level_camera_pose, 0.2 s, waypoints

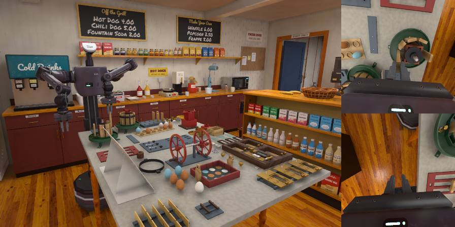R -745 430 1412, 0 100 1, 87 -1 49, 18. L -508 370 1702, 0 100 0, -87 0 -49, 10. Base. Camera 621, 0 22 98, 100 1 0
R314608603500600501587499549018 L373592676500600500413500451010 B500500500

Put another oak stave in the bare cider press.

R313613601500600500587500550018 L373606676500600500413500451000
